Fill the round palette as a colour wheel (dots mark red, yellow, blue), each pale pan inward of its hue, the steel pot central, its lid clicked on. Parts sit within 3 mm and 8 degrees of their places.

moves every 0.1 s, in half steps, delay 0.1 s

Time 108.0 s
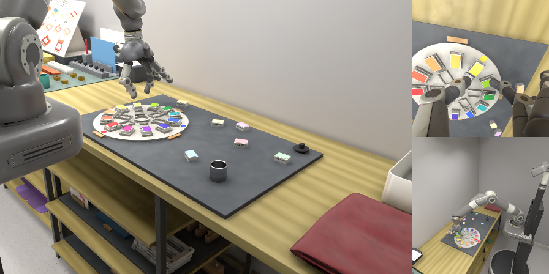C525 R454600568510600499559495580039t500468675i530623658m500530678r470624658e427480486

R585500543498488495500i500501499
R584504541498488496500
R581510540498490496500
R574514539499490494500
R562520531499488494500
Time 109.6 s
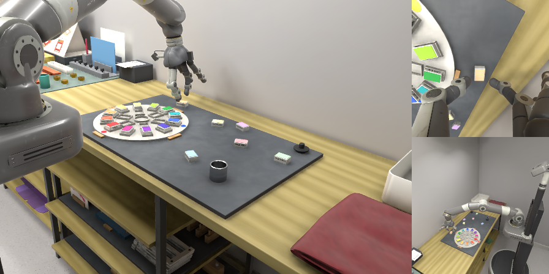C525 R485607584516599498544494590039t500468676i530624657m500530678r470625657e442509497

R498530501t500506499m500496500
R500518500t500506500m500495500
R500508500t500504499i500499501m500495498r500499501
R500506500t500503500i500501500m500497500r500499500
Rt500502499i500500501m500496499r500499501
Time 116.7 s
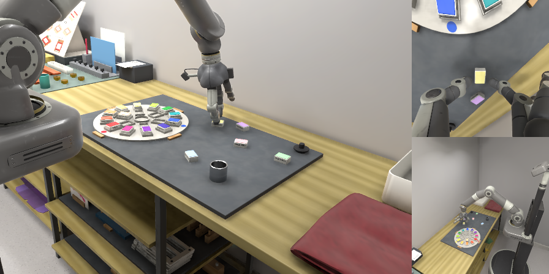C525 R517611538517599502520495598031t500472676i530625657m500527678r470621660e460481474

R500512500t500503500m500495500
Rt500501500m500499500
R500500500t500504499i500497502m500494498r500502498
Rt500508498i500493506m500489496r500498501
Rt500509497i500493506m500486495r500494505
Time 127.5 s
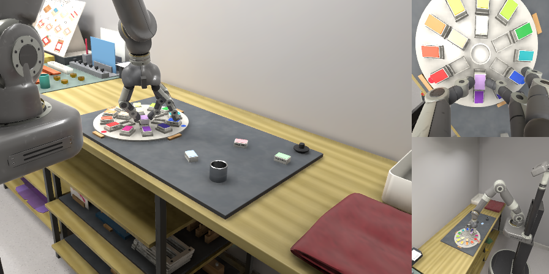C525 R459606523501599517596494527021t500476675i530595676m500520677r470594676e433457461

R501508502500498500500
R499518503
R499520503
R500514500
R500510500
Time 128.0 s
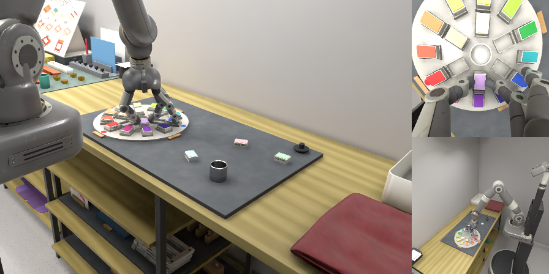C525 R459610524501599517596494528021t500476675i530595676m500520677r470594676e434459463

R500510500
R500506500
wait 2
Rt500506498m500491497
R502500499t500502499m500497499
Rt500499500m500501500
R500500500t500498500m500502500
R500496500t500497500m500503500
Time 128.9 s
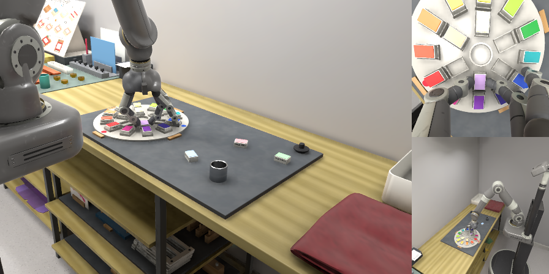C525 R459611524501599517596494528024t500475675i530595676m500522677r470594676e435460464

R501490497t500496500m500504500
R504476494500498500500t500494500i500514492m500506500r500514493
R510464487t500495501i500520489m500506501r500520489
R525462472i500520488r500522486
R538468452500498500500t500498501i500517488r500516489
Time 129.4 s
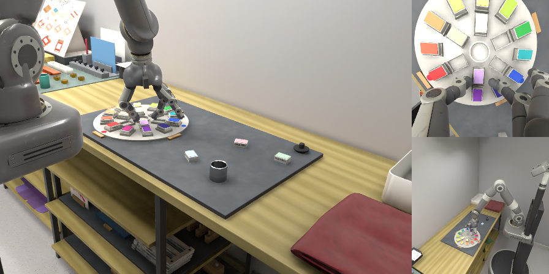C525 R461604520501599517596494529037t500469676i530613666m500529678r470612667e434455458

R549476439r500511491
R559484430500496500500t500499500i500507494r500507494
R563492426i500504497
R563496421498498501500
R563500421498498501500i500501499
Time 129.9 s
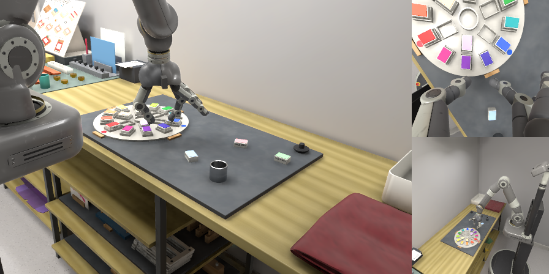C525 R477600501501598517595494532039t500468676i530625657m500530678r470624657e442451445

R562504424500498500500
R560508427500498500500
R556512429498498501500
R547520439498496501500
R539524454
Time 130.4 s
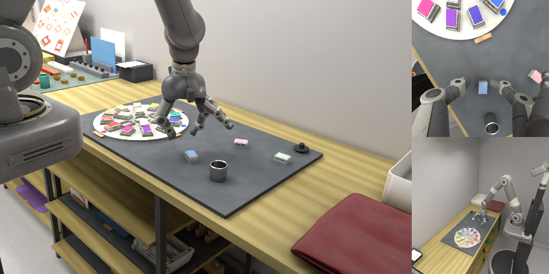C525 R493603481499598517594494534039t500468676i530624657m500530678r470624657e453451436

R527524468
R516518482
R506510493
hold
hold
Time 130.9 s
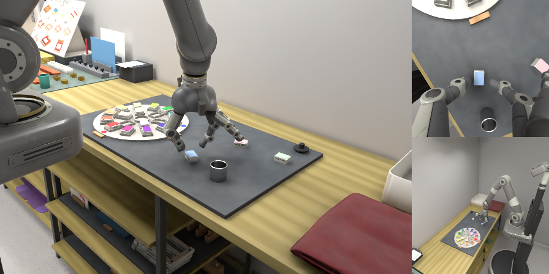C525 R498607476500599517594494534039t500468676i530624657m500530678r470624657e458453435

R498496495
R497496488500498500500
R497498488
R499502494
hold
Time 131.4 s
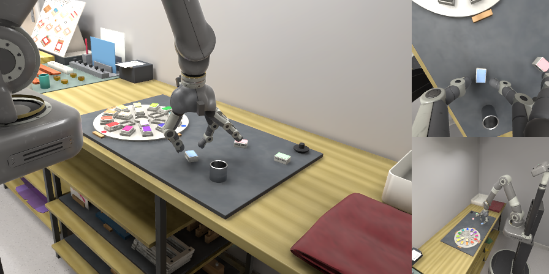C525 R497607474500599517593494535039t500468676i530624657m500530678r470624657e457453434

R499502498
hold
hold
R501510508t500504500m500496500
R504520514t500505500m500495500
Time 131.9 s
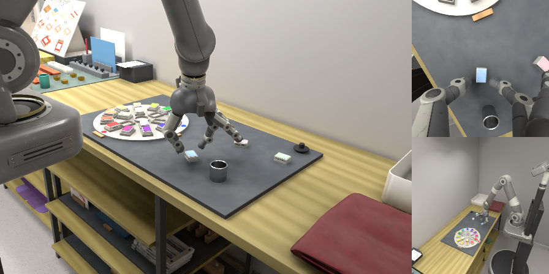C525 R497608475499599517593494535038t500468676i530624657m500529678r470624657e458453434

R503524512t500505500m500495500
R502524504t500505500m500495500
R499518498t500505500m500495500
R499508498t500501500m500499500
R500502500t500503499i500498502m500495498r500499501
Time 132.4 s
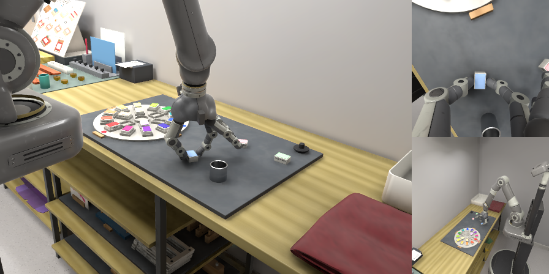C525 R497613476499599517593495535024t500475676i530624657m500522678r470624657e463457437

Rt500507498i500494505m500490496r500494505
Rt500510497i500493506m500485495r500493506
Ri500492506m500487496r500492506
R498498501i500492506r500492506
R498486501i500492506m500487496r500492506
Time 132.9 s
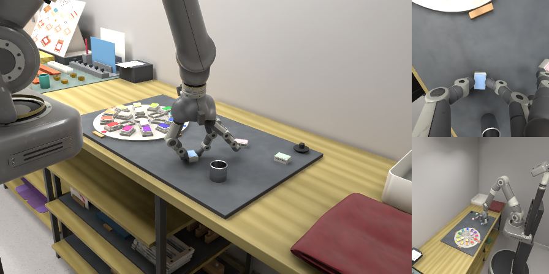C525 R497613476499599517593494535021t500476675i530615664m500520677r470615664e463457437

R499472503i500492505r500492505
R495462509500494500500i500492505r500492505
R489460520500486500500i500492505r500492505
R483464540500478500500i500492505r500492505
R473470558500470500500i500492505r500492504
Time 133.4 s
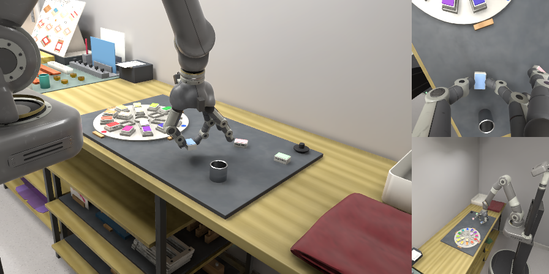C525 R495603481498598517589494545021t500476675i530603672m500520677r470603672e455452436

R467480574500464500500i500494503r500493503
R462486587500462500500r500495502
R458492593500464500500r500496502
R455496595500464500500i500498501
R455500595500462500500
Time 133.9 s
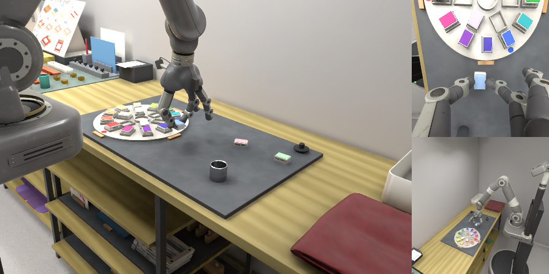C525 R484600505492599515568494573021t500476675i530597675m500520677r470595676e452455445

R456502594500462500500
R457508591503462501500
R459512586503464501500
R466518572502466499500
R475522557502468499500e504530544
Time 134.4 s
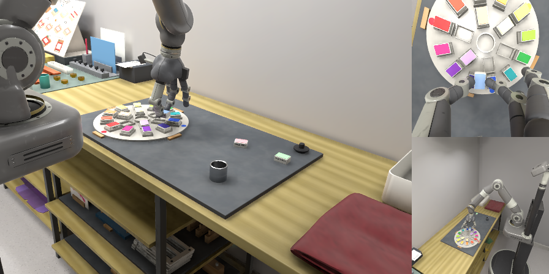C525 R472603529488599511538494592021t500476675i530596676m500520677r470594676e454463459

R481520537500476500500e506524532
R490516522500484500500e506518519
R497508508503492501500
hold
hold
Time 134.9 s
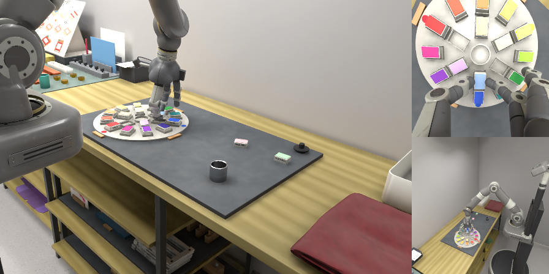C525 R469606535486598510524494597021t500476675i530596676m500520677r470594676e455467464

R500500500
R500502500
R502508499
R502516499
R503518501
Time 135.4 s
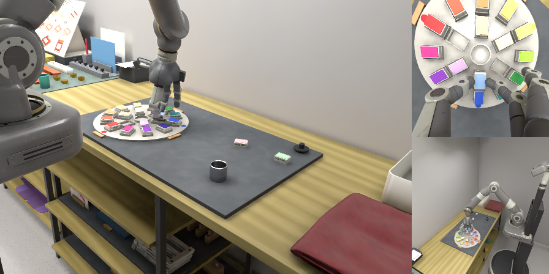C525 R469608535486598510525494597021t500476675i530596676m500520677r470594676e456468464

R500516500
R499512498499498498500
R500508500
R501504502500500500500
hold
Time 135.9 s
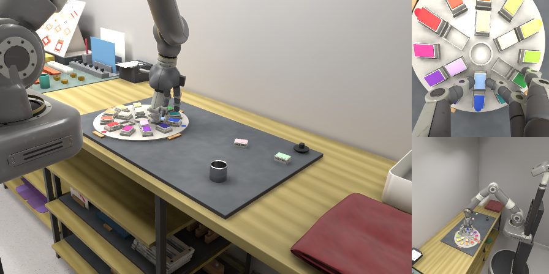C525 R470611535486599509524494597021t500476675i530596676m500520677r470594676e456470466

hold
Rt500504499m500494498
R500498500t500499500m500499500
Rt500498500m500501500
Rt500497500m500502500
R499496498t500497500m500504500
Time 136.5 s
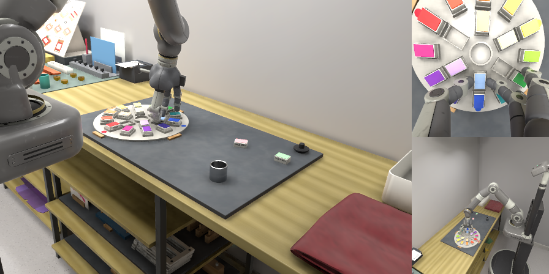C525 R470611535486599510524494597025t500474676i530596676m500522678r470594676e456470466

R499488498t500493500i500508496m500508500r500509496
R505476496t500495500i500517490r500519490
R516466491500502500500t500496500i500517490r500523486
R533464481500506500500i500516489r500519487
R550468469500510500500i500514490r500511491
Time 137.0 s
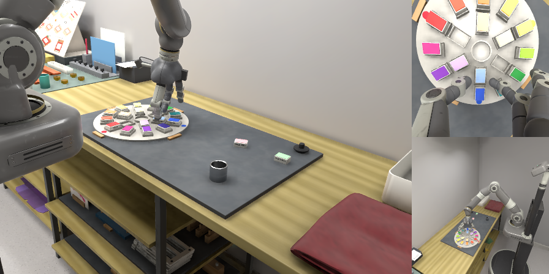C525 R473604532487599510526494596039t500468676i530613666m500530678r470617664e456466461

R566476457500510500500i500511492r500507494
R578484450498510501500r500503497
R584492447498510501500r500503497
R586496447500510500500i500501499r500505496
R585498445500510500500i500502498r500503497
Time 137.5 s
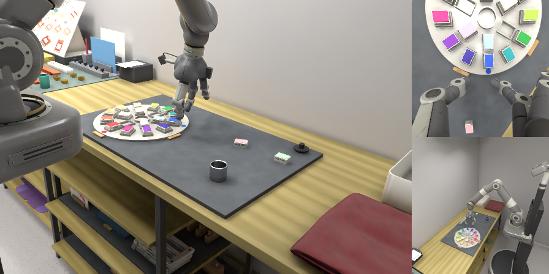C525 R495600519487599511536494593039t500468676i530623659m500530678r470619662e463464452

R587498446500510500500
R586500447500510500500r500505496
R585502445500510500500r500503497
R586500447500510500500i500503497
R586500447500510500500r500505496
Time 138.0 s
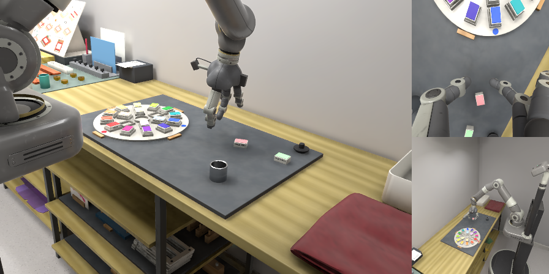C525 R519600504488598513545494589039t500468676i530623659m500530678r470619662e472467445

R586500447500510500500r500505496
R585500445499510498500
R583502446499510498500r500504496
R584504447500510500500r500502498
R583508450500510500500
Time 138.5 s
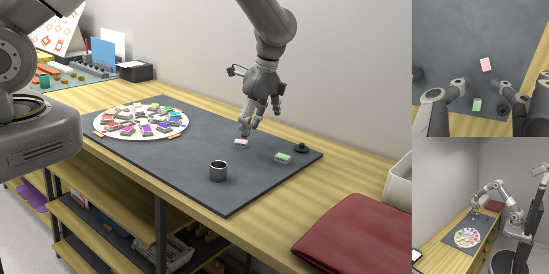C525 R543600489489598514553494585039t500468676i530622659m500530678r470624657e482473439

R577514451500510500500
R563520459499510498500
R552522468499510498500
R534522478
R518518487502504499500
